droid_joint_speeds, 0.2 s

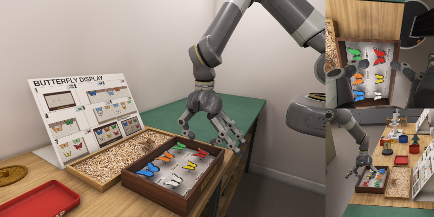R joints 10 41 59 126 143 -60 97, 381 247 889, -2 -11 -99, -100 -7 3, 54, tips 0 -40 163, 30 124 157, 0 38 166, -30 122 160. Torso joints 765. Base. Camera 132 819 1156, 57 -78 -26, -80 -60 5

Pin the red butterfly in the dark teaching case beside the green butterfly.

[0.65, -0.49, 0.69, 0.23, 0.29, 0.08, -0.23, 0.63, 0.000, 0.000, 0.000, 0.000, 0.000, 0.000, 0.000, 0.000, 0.000, 0.000, 0.000, 0.000, -0.003, 0.000, 0.000, 0.00]
